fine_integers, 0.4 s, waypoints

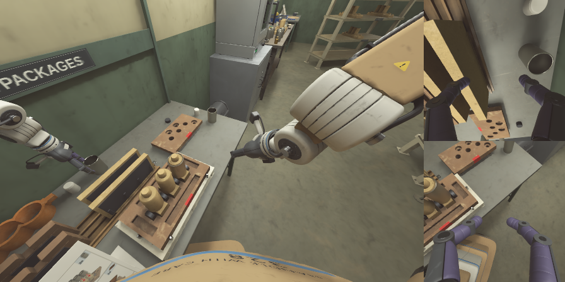R 376 -133 329, 56 14 -82, 26 -97 1, 40, tips 0 -28 146, 0 28 147. L 464 494 183, 12 -11 -99, 67 74 0, 81, tips 0 49 146, 0 -49 147. Base. Camera 97 -4 689, 67 -6 -74, -8 -100 0
37572,-13272,32918,-29053,-3858,-9206,3991,0,-2834,14642,0,2818,14670,46399,49410,18290,10685,27939,-912,8117,0,4904,14560,0,-4873,14652,0,0,0

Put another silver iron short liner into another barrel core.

37574,-13289,32908,-29062,-3851,-9192,4023,0,-2833,14646,0,2805,14622,46934,57907,15811,2770,27633,-425,8164,0,4924,14560,0,-4887,14650,-3,3,0
